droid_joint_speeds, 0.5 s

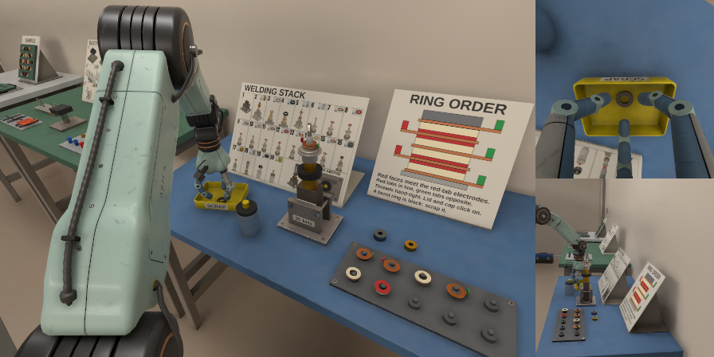R joints -35 37 85 -8 50 -41, 441 325 38, -1 -1 -100, 16 99 -1, 45, tips 0 -31 146, 26 15 146, -27 14 146. Torso joints 161. Base. Camera -42 -220 559, 66 50 -57, 55 -83 -8

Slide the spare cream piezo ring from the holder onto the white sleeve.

[0.03, -0.47, 0.27, 0.03, 0.20, -0.07, 0.66, 0.000, 0.000, 0.000, 0.000, 0.000, 0.000, 0.000, 0.000, 0.000, 0.000, 0.000, 0.000, 0.000]
